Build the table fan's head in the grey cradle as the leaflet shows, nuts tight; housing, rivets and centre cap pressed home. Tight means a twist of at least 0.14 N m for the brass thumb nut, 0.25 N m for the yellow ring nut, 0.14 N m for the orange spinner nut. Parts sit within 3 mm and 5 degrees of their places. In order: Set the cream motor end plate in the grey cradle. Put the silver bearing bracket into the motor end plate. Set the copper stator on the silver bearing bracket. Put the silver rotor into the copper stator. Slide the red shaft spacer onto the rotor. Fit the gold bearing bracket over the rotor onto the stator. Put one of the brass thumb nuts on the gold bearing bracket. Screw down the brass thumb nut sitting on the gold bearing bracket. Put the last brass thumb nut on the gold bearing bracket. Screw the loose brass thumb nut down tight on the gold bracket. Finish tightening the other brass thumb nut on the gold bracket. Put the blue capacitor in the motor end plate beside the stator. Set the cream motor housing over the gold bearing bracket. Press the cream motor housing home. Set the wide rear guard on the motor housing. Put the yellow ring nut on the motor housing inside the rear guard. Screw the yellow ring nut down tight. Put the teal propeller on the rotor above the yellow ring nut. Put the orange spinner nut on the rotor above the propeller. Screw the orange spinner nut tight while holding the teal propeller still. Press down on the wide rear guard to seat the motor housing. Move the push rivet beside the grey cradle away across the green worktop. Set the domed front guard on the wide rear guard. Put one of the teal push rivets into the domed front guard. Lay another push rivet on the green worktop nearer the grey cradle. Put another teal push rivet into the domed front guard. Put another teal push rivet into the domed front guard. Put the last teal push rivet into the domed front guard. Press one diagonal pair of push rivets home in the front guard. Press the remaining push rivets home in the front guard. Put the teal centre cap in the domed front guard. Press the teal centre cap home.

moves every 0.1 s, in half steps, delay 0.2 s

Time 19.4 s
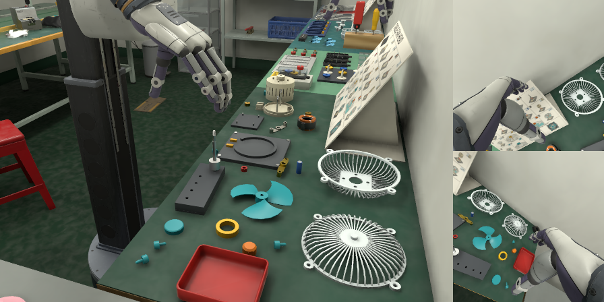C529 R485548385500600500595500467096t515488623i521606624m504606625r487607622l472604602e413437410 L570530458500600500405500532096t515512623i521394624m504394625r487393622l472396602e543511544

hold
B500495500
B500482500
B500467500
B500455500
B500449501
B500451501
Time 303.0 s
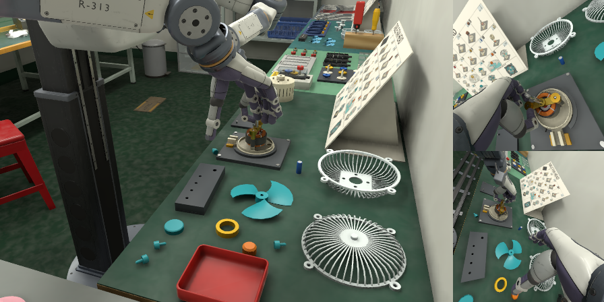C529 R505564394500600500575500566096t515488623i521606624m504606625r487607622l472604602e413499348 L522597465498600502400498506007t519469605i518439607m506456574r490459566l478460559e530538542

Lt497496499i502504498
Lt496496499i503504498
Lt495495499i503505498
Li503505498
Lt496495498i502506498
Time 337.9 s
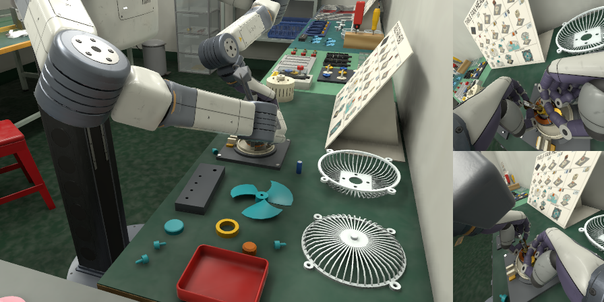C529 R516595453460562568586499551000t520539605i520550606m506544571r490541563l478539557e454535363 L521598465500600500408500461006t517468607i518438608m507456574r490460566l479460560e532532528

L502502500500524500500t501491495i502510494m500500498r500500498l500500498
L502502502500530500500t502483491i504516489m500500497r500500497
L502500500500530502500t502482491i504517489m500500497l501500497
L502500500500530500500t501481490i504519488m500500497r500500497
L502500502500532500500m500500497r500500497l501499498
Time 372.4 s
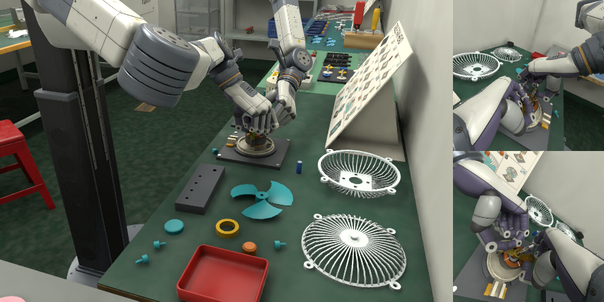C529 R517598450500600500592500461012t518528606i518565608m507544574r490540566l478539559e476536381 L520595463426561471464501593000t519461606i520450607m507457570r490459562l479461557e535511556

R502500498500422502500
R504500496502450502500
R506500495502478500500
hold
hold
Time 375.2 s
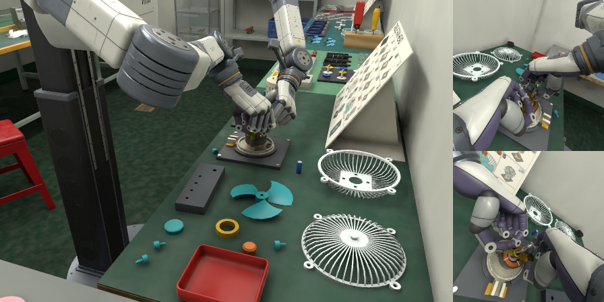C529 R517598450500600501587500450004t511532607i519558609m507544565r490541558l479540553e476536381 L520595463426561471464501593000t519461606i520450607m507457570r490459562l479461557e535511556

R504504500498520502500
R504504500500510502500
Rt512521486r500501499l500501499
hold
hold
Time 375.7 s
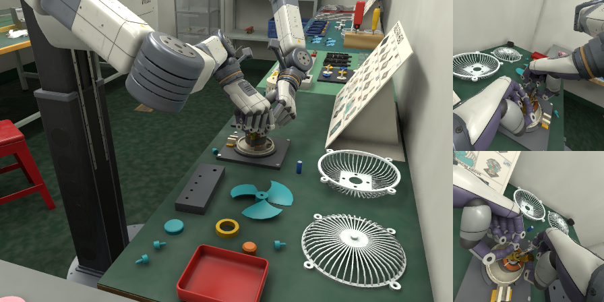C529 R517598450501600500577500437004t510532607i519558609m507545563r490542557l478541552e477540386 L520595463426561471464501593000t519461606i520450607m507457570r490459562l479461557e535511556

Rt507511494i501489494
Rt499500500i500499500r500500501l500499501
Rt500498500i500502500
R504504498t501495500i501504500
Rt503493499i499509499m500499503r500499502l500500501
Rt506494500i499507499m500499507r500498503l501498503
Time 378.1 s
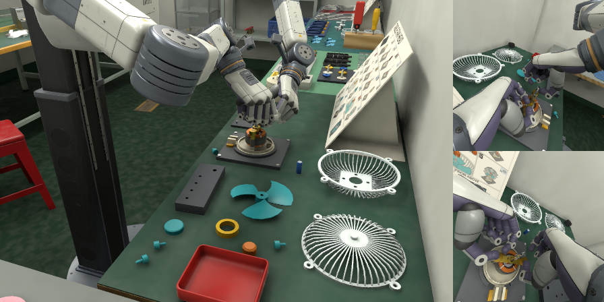C529 R517590450500600500577500436011t518528607i518566608m506543574r490540566l479539560e479536385 L522590464427562471464500593003t517466607i518440608m506457572r490459564l478461558e534508560

R500484500 L512472523517482486500e488436525
R500494500 L508482523520478482500
L504486524522476480500
L505488526522476480500
L504490524520480482500e486440499
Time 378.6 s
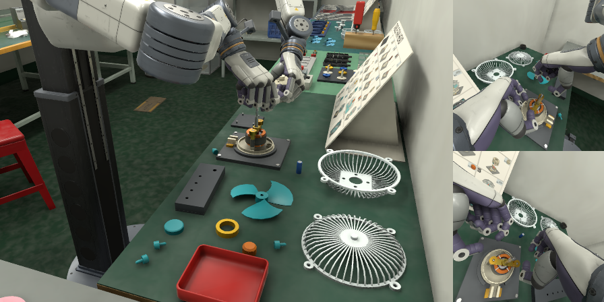C529 R517581450500600500577500436011t518528607i518566608m506543574r490540566l479539560e481528384 L527581469437572470452494587012t518472606i517434608m506457574r490460566l478461559e532494566

L503494514511488489500
L502496504504494496500
hold
hold
hold
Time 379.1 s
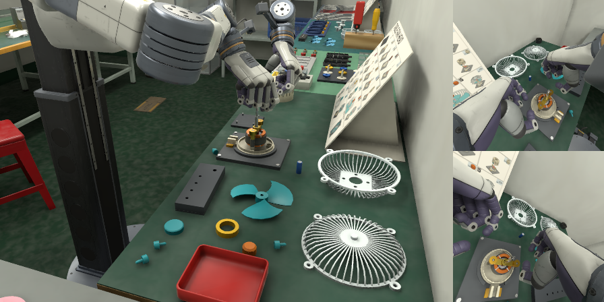C529 R517581450500600500577501436011t518528607i518566608m506543574r490540566l479539560e481528384 L528579474451582471438490578012t518472606i517434608m506457574r490460566l478461559e529482567

hold
hold
hold
R498500502
hold
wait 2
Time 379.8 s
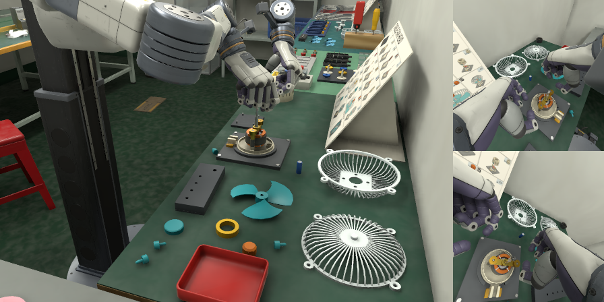C529 R517581450500600500577500436011t518528607i518566608m506543574r490540566l479539560e481528385 L528579474451582471438490578012t518472606i517434608m506457574r490460566l478461559e529482566

Re502492500 L500498502502498498500
Le498498504
Re504488502
hold
hold
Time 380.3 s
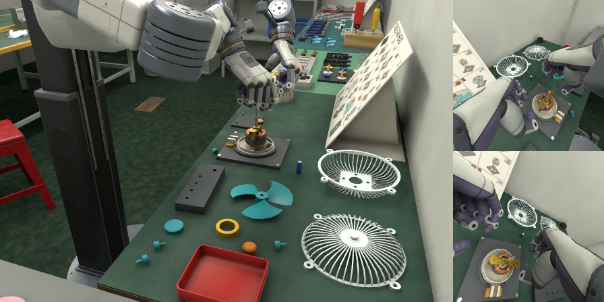C529 R517581450500600500577501436011t518528607i518566608m506543574r490540566l479539560e482527385 L528579474452583472437490577012t518472606i517434608m506457574r490460566l478461559e529481566

hold
Re504488500 L502498500500500498500
hold
hold
hold
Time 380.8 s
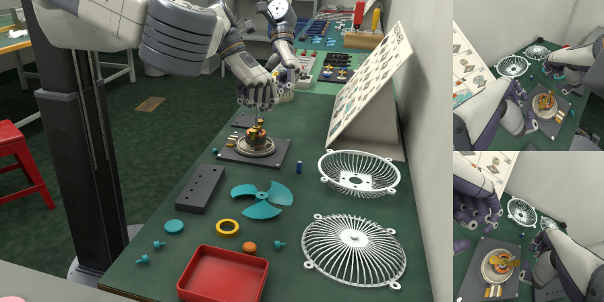C529 R517581450500600500577500436011t518528607i518566608m506543574r490540566l479539560e482526385 L528578474452583471437491577012t518472606i517434608m506457574r490460566l478461559e529481567

hold
R500500498 L502492504
L505484508
L510468515
L512452521498500502500e478482540
L514442525e473482549
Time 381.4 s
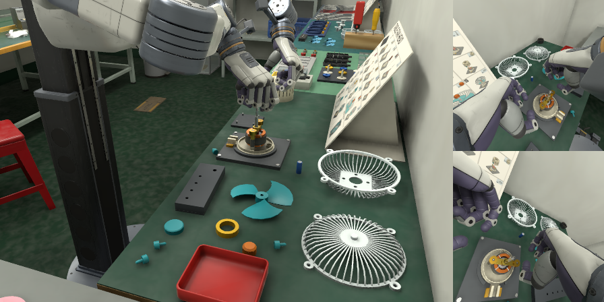C529 R517581450500600500577501436011t518528607i518566608m506543574r490540566l479539560e483525385 L529576475452583472437491577012t518472606i517434608m506457574r490460566l478461559e528480568

L512454519e478484538
L505478510500502500500e489492515
hold
hold
hold
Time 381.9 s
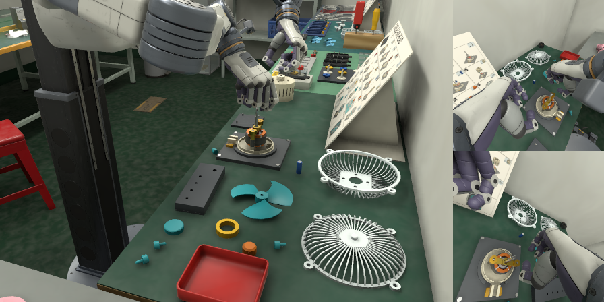C529 R517581450500600500577500436011t518528607i518566608m506543574r490540566l479539560e483525385 L531566480452583471438491578012t518472606i517434608m506457574r490460566l478461559e523476576

hold
L500500500
L501496494498500498500
R500500500 L500492484494502497500
L502488476489502495500
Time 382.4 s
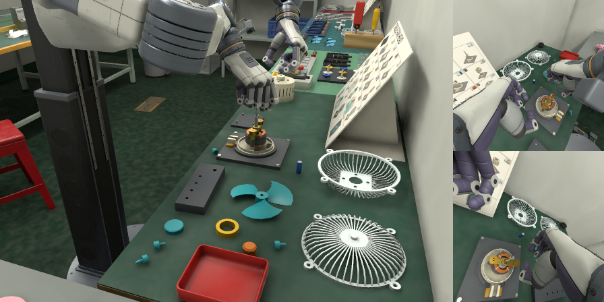C529 R517581450500600500577500436011t518528607i518566608m506543574r490540566l479539560e483525385 L531566479452583471438491578012t518472606i517434608m506457574r490460566l478461559e523476576

L503482468483502494500
L506474457479502490500e506520503
L507470451477500486500
L511464447474498482500
L515456444472496481500
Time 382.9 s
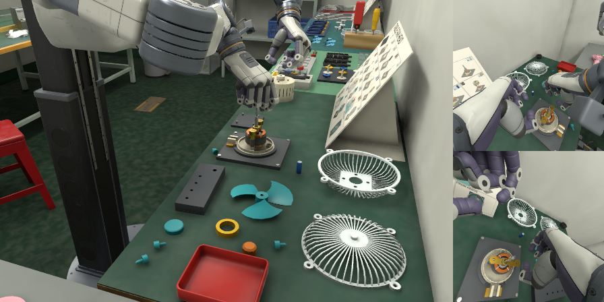C529 R517581450500600500577500436011t518528607i518566608m506543574r490540566l479539560e483525385 L532562471457581461439505579012t518472606i517434608m506457574r490460566l478461559e524480577

L523450446472494479500
L529446449474490476500e508544503
L536446456476484476500
L545446465477480474500e505558510
L552448477481478474500e502560516
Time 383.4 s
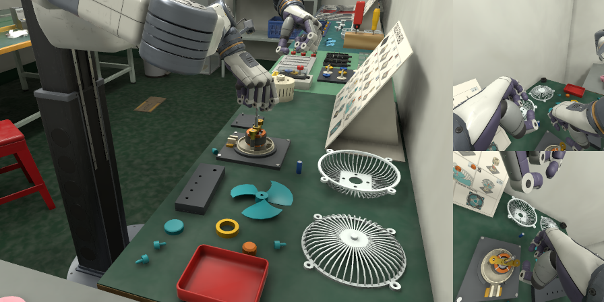C529 R517581450500600500577500436011t518528607i518566608m506543574r490540566l479539560e483525385 L538550457474577442439534572012t518472606i517434608m506457574r490460566l478461559e526488577

L557454490487474475500e499560514
L561460504496470478500e497558512
Re500500500 L564468516504470480500e494562517
L561480530510472483500e490564519
L555492545519474488500e488558517
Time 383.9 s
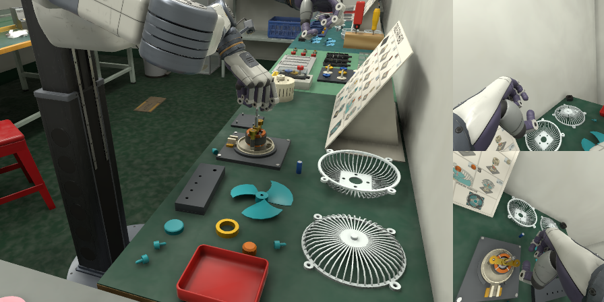C529 R517581450500600500577501436011t518528607i518566608m506543574r490540566l479539560e483525385 L554537453504573432434554553012t518472606i517434608m506457574r490460566l478461559e527501580

L548500558525478491500e484554520
L539510565530484497500e482552520
L527516570532490501500e478550524
L515522575536498502500e476546524
L504524578539506504500e476544520
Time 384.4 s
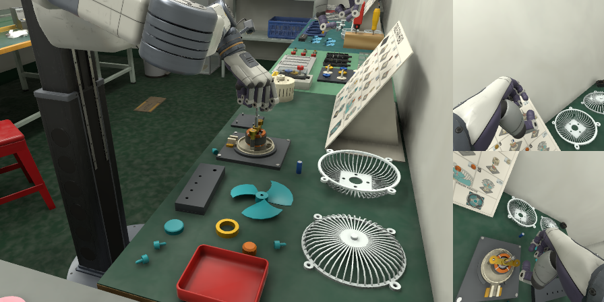C529 R517581450500600500577501436011t518528607i518566608m506543574r490540566l479539560e483525385 L567537467521584450428548551012t518472606i517434608m506457574r490460566l478461559e523516585

L492524579537512506500e474540521
L482522578535518509500e474534521
L473518575531524509500e474526521
L469514571529530509500e474524523
L464510568525532508500e474522521
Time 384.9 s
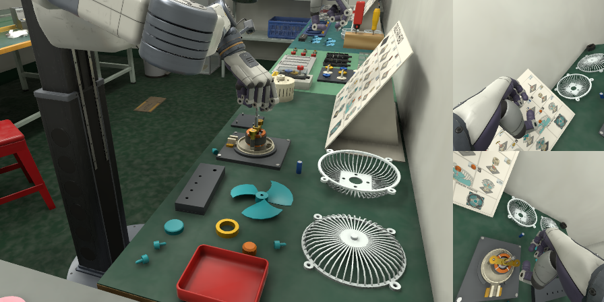C529 R517581450500600500577501436011t518528607i518566608m506543574r490540566l479539560e483525385 L565544488513597477432525569012t518472607i517434608m506457574r490460566l478461559e516526591

L464506564521534508500e476520518
L464502560519536506500e477516516
L465500554515536505500e479512514
L467498548510534503500e481512512
L470496541508530503500e483510512
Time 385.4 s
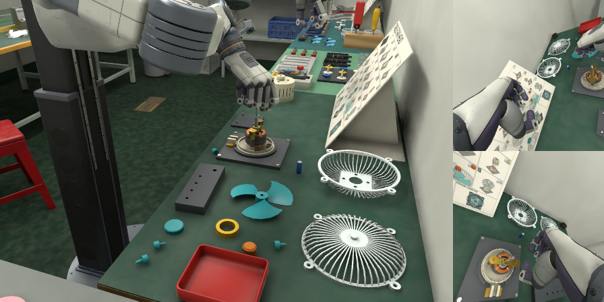C529 R517581450500600500577501436011t518528607i518566608m506543574r490540566l479539560e483525385 L555546506503600494454507589012t518472606i517434608m506457574r490460566l478461559e510532596

L473496535506526501500e487506509
L479496528504522502500e489504509
L484496522504518502500e493504507
L489496515502512502500e496502502
L495498509502506500500e498502500
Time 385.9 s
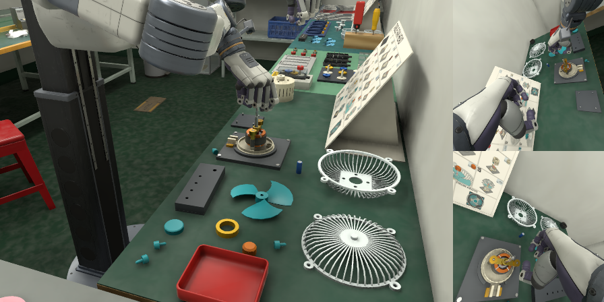C529 R517581450500600500577501436011t518528607i518566608m506543574r490540566l479539560e483525385 L548545515500600499477501597012t518472606i517434608m506457574r490460566l478461559e505534600

hold
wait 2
Lt500501502i500498503
Lt500508510i498490512
Lt500522517i497475517
Lt499532515i498467512
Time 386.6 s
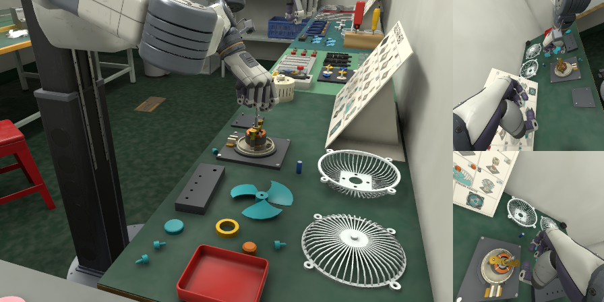C529 R517581450500600500577501436011t518528607i518566608m506543574r490540566l479539560e483525385 L547544517500600500481500598012t518472607i517433608m506457574r490460566l478461559e504534600

Lt498531507i500473504
Li501485499
Lt498509498
hold
Lt499499500i500501500
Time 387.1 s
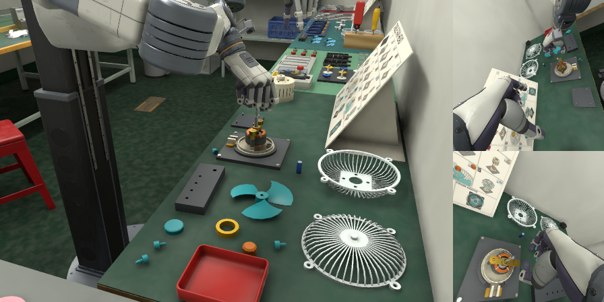C529 R517581450500600500577501436011t518528607i518566608m506543574r490540566l479539560e483525385 L547544517500600500481500598068t516509624i515395624m506457574r490460566l478461559e504534600

R500498496500498500500 L499504492500502500500t500484501i500512501
R497496490500494500500 L498510482500506500500t500483501i500512501
R496492476500484500500 L496522462500510500500t500486501i500510500
R492490463500474500500e465468447 L496536440500516500500t500488500i500510500
R489488451500466500500e449462435 L494546420500520500500t500486500i500511500
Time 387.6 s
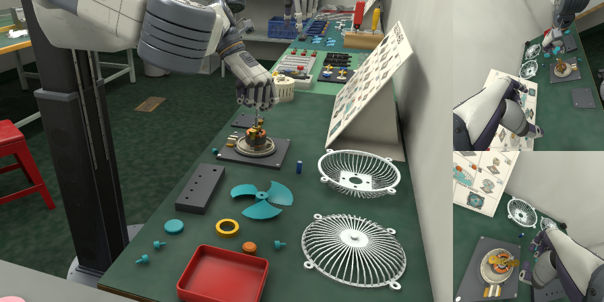C529 R517581449500600500578500438011t518528607i518566608m506543574r490540566l479539560e482524383 L547545515500600500482500598053t515499624i515406626m506457574r490460566l478461559e505535599

R489486447500464500500e439460430 L495552410500522500500t500487500i500511500
R487484447500462500500 L495552410500522500500t500489500i500510500
R489482449500462500500 L495552412500524500500t500491500i500512500
R487484449500462500500 L493552412498524500500t500492500i500512500
R487484449500462500500 L493552410498524498500t500499499i500504499
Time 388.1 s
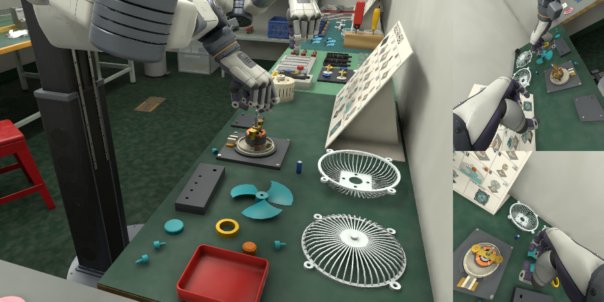C529 R514578437500600500592500462011t518528607i518566608m506543574r490540566l479539560e469516368 L546557496500600500499500600027t515481625i515421626m506457574r490460566l478461559e513544583

R487484447500462500500 L493552410500524498500t500498499i500504499m500500498r500500498l501500499
R487484447500462500500 L493552410500522500500m500499500r499500500l501500500
R489484447500462500500 L493552412500522500500t500498500i500504500m500500499r500500499l501500499
R489484447500462500500 L493554412500524500500m500500499r500500499l500500499
R489484447500462500500 L495552412498524498500m500500498r500500498l500500498
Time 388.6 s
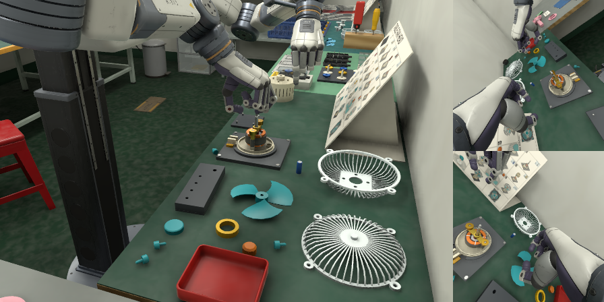C529 R511574424500600499600500495011t518528607i518566608m506543574r490540566l479539560e447509354 L544570473500600500520500598016t515475624i515432625m506457573r490460565l479461559e519552563

R489484447502462500500e420476484 L495552410498522498500t500498500m500500502r500500501l500500501e501508452
R487484447502462500500e429478489 L493552410500522500500t500499500i500501500m500500501r500500501l500500501e503506411
R489484447500462500500 L495552410500524500500t500501500i500499500m500500503r500500502l500500502
R489484447500462500500 L493550412500524500500t500499500i500502500m500499500r500499500l501500500
R489486447500462500500 L496550418500522498500t500501500i500499500m500500501r500500501l500500501
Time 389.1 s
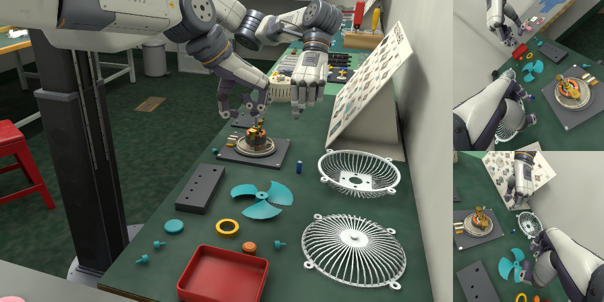C529 R508570411500600500596500528011t518528607i518566608m506543574r490540566l479539560e426503349 L543584451500600500540500592013t515473624i516434625m506457573r490460565l479461559e521554542

R489484449500462500500 L495540432500516498500t500498500i500502500m500500499r500500499l500500499
R489484451500464500500 L495528454500512498500t500498500m500500498r500500498
R490486461500470500500 L500514476m500500497l500500498
R493492475500478500500 L501504490498502500500i500501500r500500498
R497496486500488502500 Lt499501500i499498500m500500502r500500502l500500502
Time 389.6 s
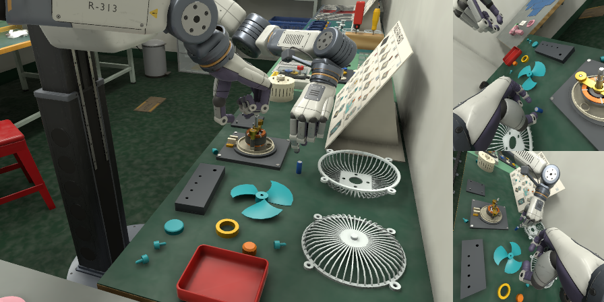C529 R506565398501600500582500557011t518528607i518566608m506543574r490540566l479539560e414502348 L542595432500600501555500584012t515473624i516435625m506457573r490460565l478461558e520553521

Ll500500502
Lt500501500
Lm500500501
Ll501500500
L500502500
L500510502
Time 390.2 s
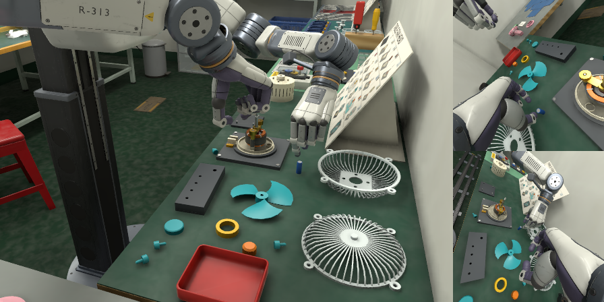C529 R505564394500600500576500565011t518528607i518566608m506543574r490540566l479539560e413503348 L542595431500600500556501583012t515473624i515433625m506457574r490459566l478461559e519553519

L500522502
L500534502
L498540500
L498536500500500498500
L500526500
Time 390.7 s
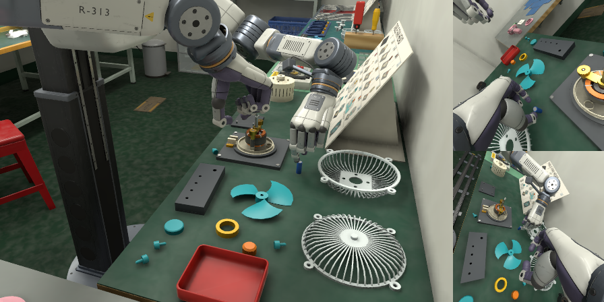C529 R505564394500600500576500565011t518528607i518566608m506543574r490540566l479539560e413503348 L542600431500600500556501583012t515473624i515433625m507457574r490459566l479461559e518554519

L500514500
L500506500
hold
hold
Lt500497500i500504500
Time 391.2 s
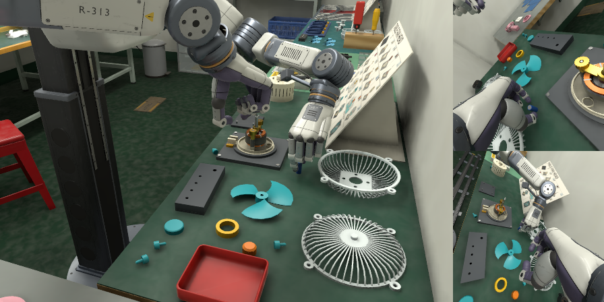C529 R505564394500600500576500565011t518528607i518566608m506543574r490540566l479539560e413503348 L542605431500600500556500583012t515473624i515433625m507457574r490459566l479461559e517556519

hold
Lt500497500i500504500
Lt500497500i501505500
hold
Lt500497500i501505500
Li500505500
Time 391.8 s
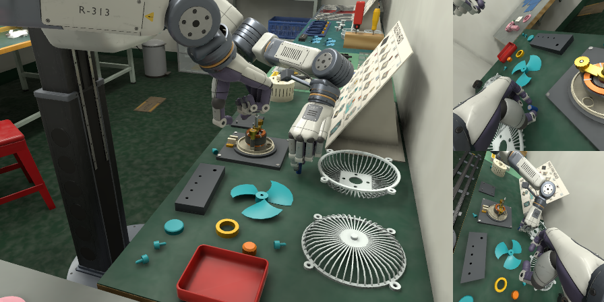C529 R505564394500600500576500565011t518528607i518566608m506543574r490540566l479539560e413503348 L542605431500600500556500583006t515469624i516439625m507457574r490459566l479461559e517556519

Lt500497500
Lt500501500i500501500
Lt500496499i501504498m500500499r500500499l500500499
Lt500492498i501508497m500500497r500500497l500500497
hold
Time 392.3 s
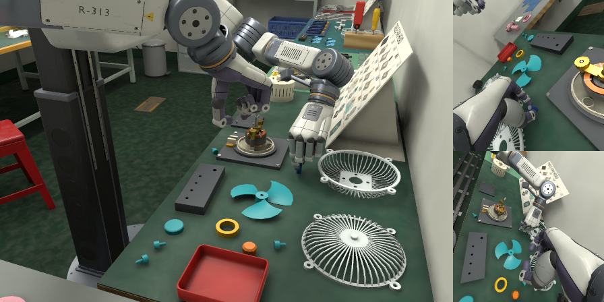C529 R505564394500600500576500565011t518528607i518566608m506543574r490540566l479539560e413503348 L542605431500600500556500583003t515468624i516443626m506457574r490459566l479461559e517556519

Lt501492498i501507498m500500497r500500497
Lm500500497r500500497l501499498
Lm500500497l501499498
Lm500500497r500500497l501499498
Lm500500497r500500497l500500498
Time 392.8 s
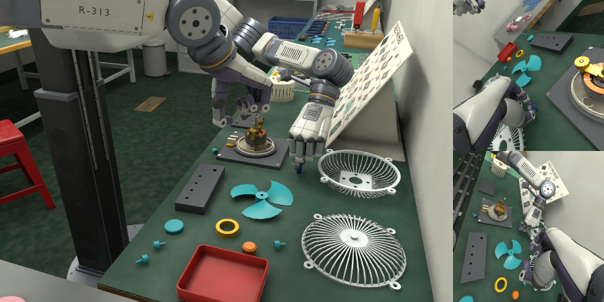C529 R505564394500600500576500565011t518528607i518566608m506543574r490540566l479539560e413503348 L542605431500600500556500583001t515466624i516444625m507456570r490460562l479460556e517556519

hold
Lt501492498m500500497r500499497l500500498
hold
L500498500
L500494500m500499498r499499499l500499499
L498484504
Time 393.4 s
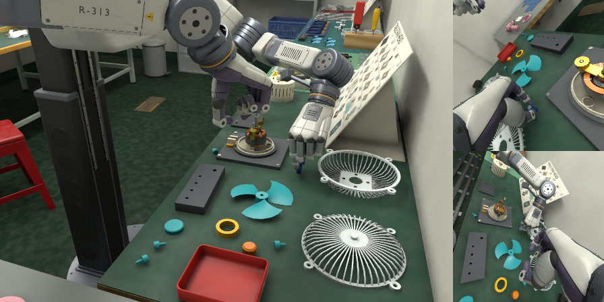C529 R505564394500600500576500565011t518528607i518566608m506543574r490540566l479539560e413503348 L542605431500600500556500583001t515466624i516444625m507456565r491459557l479460552e517556519

L493476511500498500500
L483468528500492500500
L472464545502486500500
L460462562500480502500
L453462573500478502500
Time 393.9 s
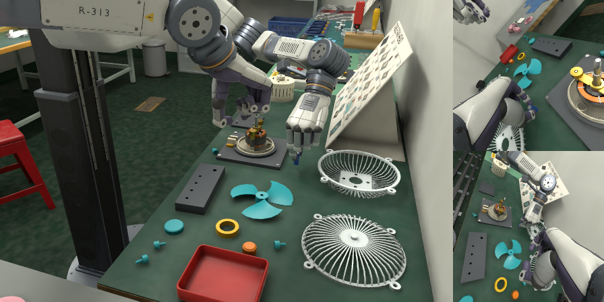C529 R505564394500600500576500565011t518528607i518566608m506543574r490540566l479539560e413503348 L540600435501600500552500585001t515466624i516444625m507455563r490458557l478459552e518557523

L451466575500478502500
L456470567500480500500
L468480547500484500500
L481486528500490502500
L491494513
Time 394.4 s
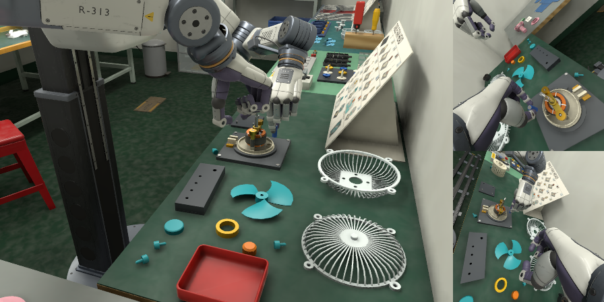C529 R505564394500600500576500565011t518528607i518566608m506543574r490540566l479539560e413503348 L528591452501600500536500593001t515466624i516444625m507455563r490458557l478459552e515562546

hold
hold
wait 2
L500504498
L500508498
L500512500
